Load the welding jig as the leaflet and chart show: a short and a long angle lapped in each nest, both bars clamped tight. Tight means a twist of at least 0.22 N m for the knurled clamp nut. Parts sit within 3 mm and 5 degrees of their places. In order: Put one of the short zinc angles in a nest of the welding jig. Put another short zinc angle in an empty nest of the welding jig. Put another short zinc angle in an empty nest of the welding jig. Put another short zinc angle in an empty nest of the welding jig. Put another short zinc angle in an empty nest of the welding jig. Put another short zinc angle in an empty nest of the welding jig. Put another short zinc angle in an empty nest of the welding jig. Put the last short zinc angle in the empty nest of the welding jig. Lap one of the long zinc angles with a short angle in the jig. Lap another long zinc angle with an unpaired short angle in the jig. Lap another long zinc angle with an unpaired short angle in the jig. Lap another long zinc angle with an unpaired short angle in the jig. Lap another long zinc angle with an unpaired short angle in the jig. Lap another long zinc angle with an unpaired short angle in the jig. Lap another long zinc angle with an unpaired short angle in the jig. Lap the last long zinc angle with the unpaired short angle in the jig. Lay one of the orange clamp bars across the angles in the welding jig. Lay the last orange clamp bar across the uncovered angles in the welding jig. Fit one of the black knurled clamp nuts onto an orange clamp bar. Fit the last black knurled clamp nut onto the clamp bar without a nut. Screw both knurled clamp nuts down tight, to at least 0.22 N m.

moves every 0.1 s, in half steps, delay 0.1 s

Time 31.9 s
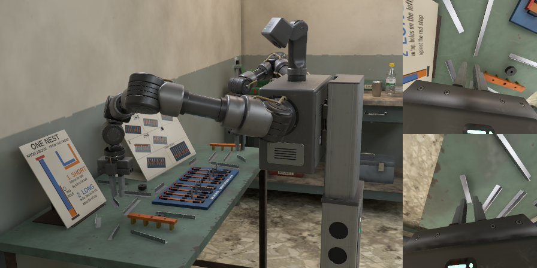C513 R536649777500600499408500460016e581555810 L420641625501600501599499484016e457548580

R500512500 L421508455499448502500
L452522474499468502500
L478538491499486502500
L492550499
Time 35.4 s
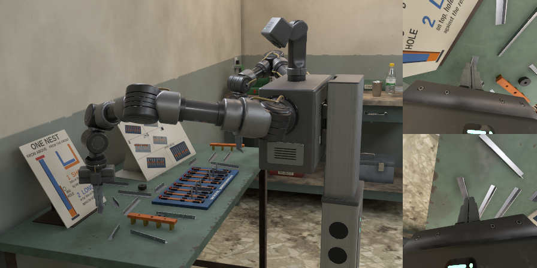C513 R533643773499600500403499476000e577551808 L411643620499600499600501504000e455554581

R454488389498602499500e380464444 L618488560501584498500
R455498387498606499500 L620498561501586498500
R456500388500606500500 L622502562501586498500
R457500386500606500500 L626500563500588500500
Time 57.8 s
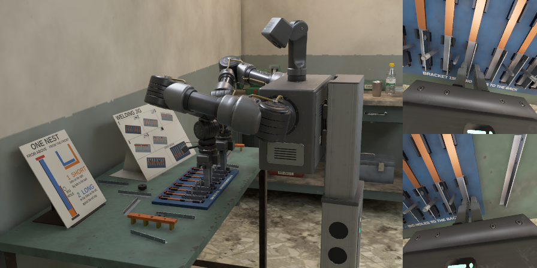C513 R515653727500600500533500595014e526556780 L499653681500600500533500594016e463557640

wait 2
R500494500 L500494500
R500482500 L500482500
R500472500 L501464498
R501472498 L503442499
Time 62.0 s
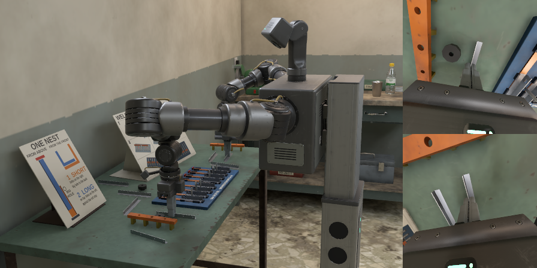C513 R522658788500600500597500474001e573563809 L468658622500600500534500594000e457562569

hold
R500492500e497486497 L500492500
R500476500e503482499 L501478503
R497458490500494500500e500476496 L504452517
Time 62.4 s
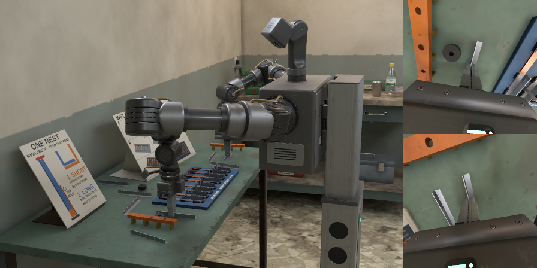C513 R522657788500600500597500474000e573562809 L468657622500600500534500594000e457562569

R491446473500482500500 L509424542
R477454445500460500500 L517418576
R461474413500434500500 L522438608e490442612
R448494387501416498500 L525466631500498500500e489460640
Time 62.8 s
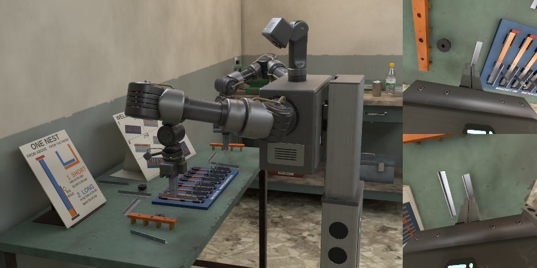C513 R519647780499600500600501493000e570556807 L471642633500600500534500594000e457552575

R445502375501408498500 L524488639e495480647
R444500370498404499500 L527498638e504496646
R444498370498404499500 L529500637e513502641
R446498371500406500500 L530498630e522502629
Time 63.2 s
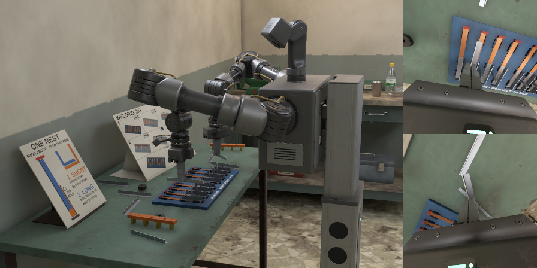C513 R507647755500600500583500556000e548553797 L476640661500600499533501595000e456547605

R449500379500412500500 L525500615
R458500401497428501500 L516502584
R471498432497450501500 L509506547
R485498466500474500500 L504516517
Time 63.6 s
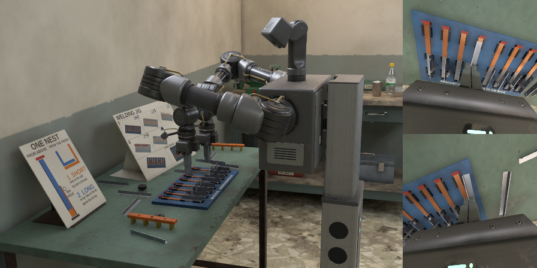C513 R497647731500600500537500593000e526551778 L480640682500600500533500594000e461548630

R497498486 L502532505
R500500496 L502538501
R499502502 L500528500
L498514499
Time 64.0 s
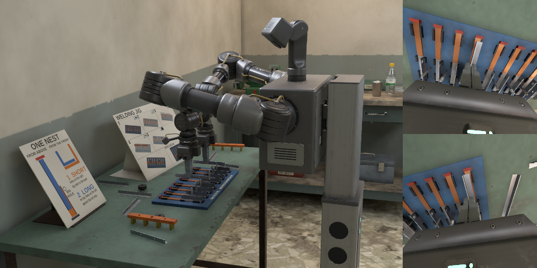C513 R497647729500600500533499595000e525551776 L481646683500600500533500594000e460552631

hold
hold
hold
R500506500 L500504500
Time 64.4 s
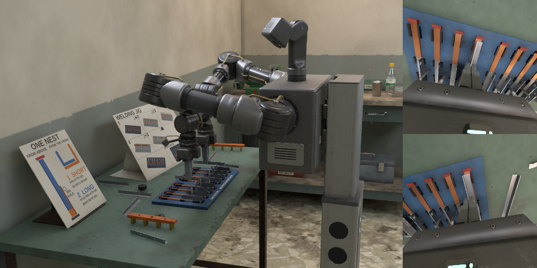C513 R497647730500600500533500594000e525551776 L481647683500600500533500594000e460553631

R500512500 L500510500
R500518500 L500518500
R500520500 L500520500
R500518500e497508501 L500520500
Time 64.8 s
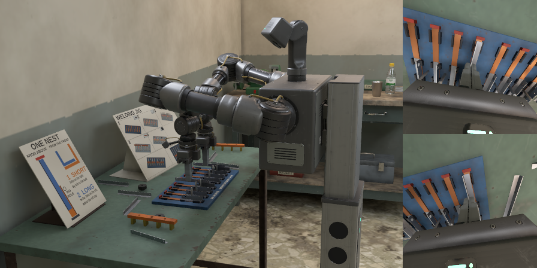C513 R497650730500600500533499594000e524553776 L480650683500600500533500594000e460555631

R500516500499500502500e498506499 L502516501
R499512502 L501512503
R501510503 L499510502
R499506502 L497506501
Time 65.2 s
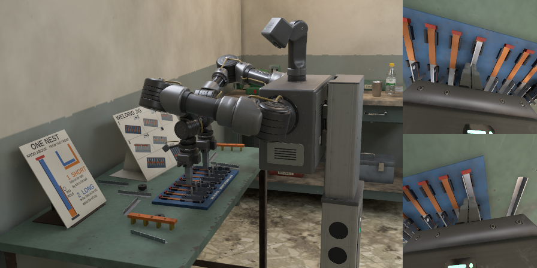C513 R496653730500600500533500594000e524554776 L480653683500600500533500594000e460558632

R500504500 L497504501
R500502500
hold
hold
R500502500500500500516 L500500500500500500516
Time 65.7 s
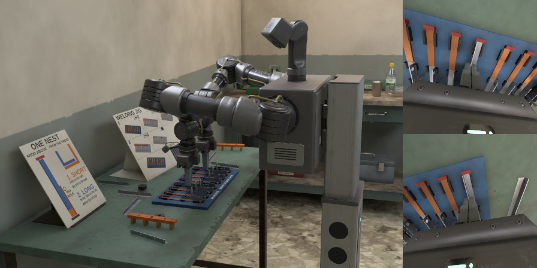C513 R496654730500600500533500594000e524555776 L480654683500600500533500594000e460558632

hold
hold
hold
hold
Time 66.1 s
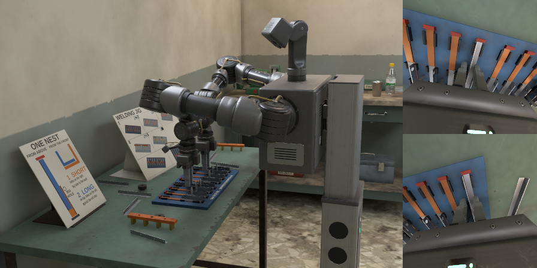C513 R496654730500600500533500594016e524555776 L480654683500600500533500594016e460558632

hold
R500490500 L500492500
R500476500 L500478500
R500468500 L500468500
R500472500 L501472498
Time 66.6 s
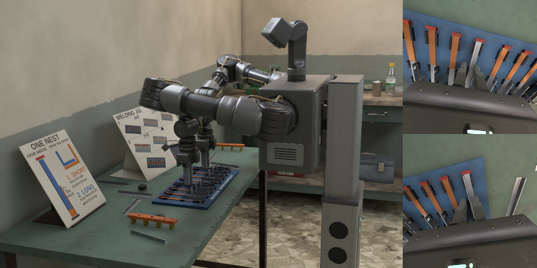C513 R496651730500600500533500594016e524554776 L480651683500600500533500594016e460557632

R503482510500508500500 L492482493500508500500
R504492527500520500500 L479492483500520500500
R507498559500542500500 L453498466500540500500e490482460
R512500595500570500500 L423500444500566500500
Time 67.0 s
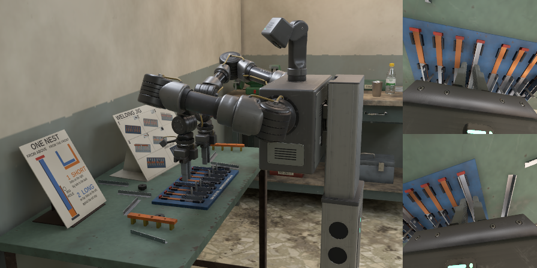C513 R497648734500600500542500591016e527551778 L477648681500600500542500591016e459554629

R518500623500590500500 L400500426500586500500
R521500637500600500500e587508573 L391500418500594500500
R522500640500604500500e586508565 L386498414500598500500
R521500642500604500500e585514558 L386498414500600500500
